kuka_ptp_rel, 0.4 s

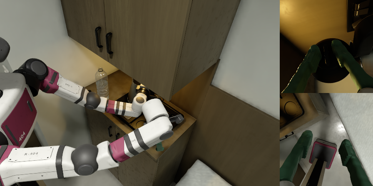R joints 81 8 39 -156 103 -161, 609 -21 317, 19 18 -97, 3 -98 -18, 50. L joints 43 12 37 -79 -75 -169, 596 441 248, 29 96 0, 0 0 -100, 21. Torso joints 929. Camera 501 -459 961, 4 74 -67, 100 -1 5

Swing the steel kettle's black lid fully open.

R: PTP_REL {A1 0.10, A2 -0.01, A3 -0.31, A4 0.01, A5 -0.18, A6 -0.09}
L: PTP_REL {A1 0.07, A2 -0.52, A3 0.19, A4 -0.25, A5 -0.46, A6 0.57}
L: GRIP(28.0)
